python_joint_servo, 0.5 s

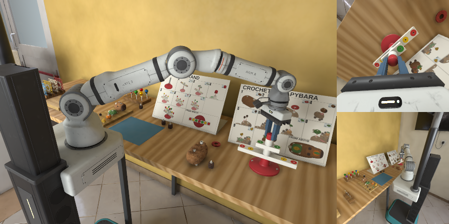R joints 60 63 44 0 73 163, 426 -641 158, 0 0 -100, 68 73 0, 26. Torso joints 558. Base. Camera -457 -675 631, 79 45 -43, 49 -87 -1
arm.servo_j([1.052, 1.104, 0.764, -0.002, 1.277, 2.838])
arm.gripper.move(0.026)
torso.move(0.558)
base.move(0.000, 0.000, 0.000)

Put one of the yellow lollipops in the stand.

arm.servo_j([1.051, 1.102, 0.770, -0.002, 1.274, 2.847])
arm.gripper.move(0.042)
